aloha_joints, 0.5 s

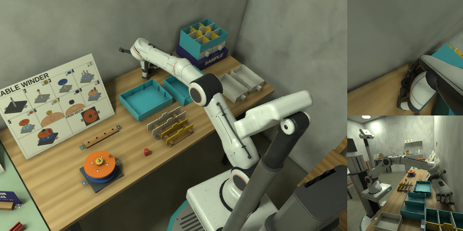R joints -11 50 58 -57 69 58, 851 43 779, 0 0 -100, 64 -77 0, 23, tips 23 35 154, 24 98 156, 9 62 106, -14 57 94, -30 55 84. Torso joints 334. Base. Camera -264 582 1913, 54 -35 -77, -47 -88 7
[-0.188, 0.866, 1.004, -0.994, 1.203, 1.014, 0.17, 0.023, 0.035, 0.154, 0.024, 0.098, 0.156, 0.009, 0.062, 0.106, -0.014, 0.057, 0.094, -0.030, 0.055, 0.084, 0.334, 0.000, 0.000, 0.000]

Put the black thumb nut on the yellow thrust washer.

[-0.188, 0.870, 0.995, -0.992, 1.208, 1.008, 0.10, 0.024, 0.041, 0.154, 0.024, 0.089, 0.156, 0.009, 0.062, 0.105, -0.014, 0.057, 0.094, -0.030, 0.055, 0.084, 0.334, 0.000, 0.000, 0.000]
